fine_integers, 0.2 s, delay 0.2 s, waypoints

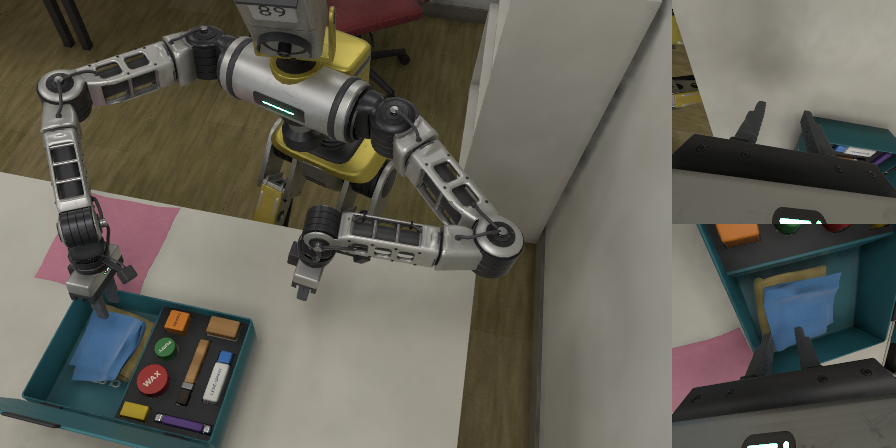R 556 -135 111, 21 7 -98, 93 29 22, 30. L 326 187 132, 4 -17 -98, 97 25 0, 50. Base. Camera 775 514 1132, -49 -29 -82, -50 87 0
55563,-13459,11095,17817,24137,2715,2994,32634,18651,13167,18351,23730,-1621,4986,0,0,0

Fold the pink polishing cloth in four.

54696,-13957,14595,18017,24423,2087,2994,32623,18552,13156,18351,23730,-1622,4986,-2,3,3
